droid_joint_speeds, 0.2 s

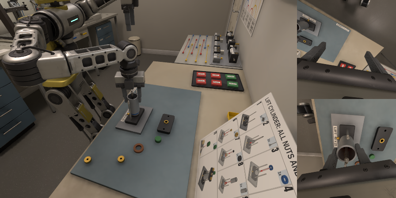R joints 78 64 -84 103 -96 86 -53, 432 -316 127, 0 0 -100, 100 3 0, 47. L joints 113 8 -84 82 -69 102 -102, 403 -26 359, 0 0 -100, 0 100 0, 110. Torso joints 432. Base. Camera 553 -843 526, -8 80 -60, 100 7 -5

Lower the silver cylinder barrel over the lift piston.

[-0.05, -0.01, 0.02, -0.01, -0.02, -0.01, 0.59, 0.66, 0.00, 0.00, 0.00, 0.00, 0.00, 0.00, 0.00, 0.00, 0.000, 0.000, 0.000, 0.00]
